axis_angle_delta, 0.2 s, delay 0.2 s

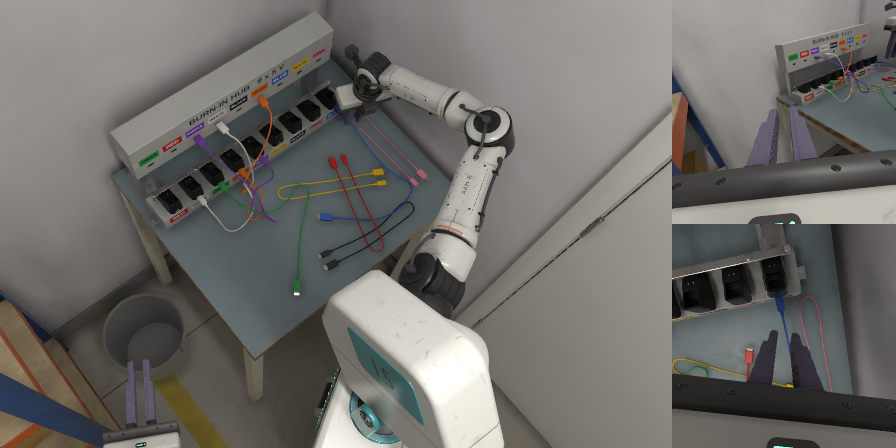R 322 -709 877, 12 -14 -98, -76 -65 0, 20. L 496 43 966, 51 -84 -17, -86 -51 -3, 16. Base. Camera 185 185 2254, 5 -40 -91, -93 -35 10

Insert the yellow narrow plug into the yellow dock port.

right position: -4.5 3.5 -0.1; rotation: 0.06 0.03 -1.00 36.8
left position: 0.0 0.0 0.0
base: 0.0 0.0 0.0
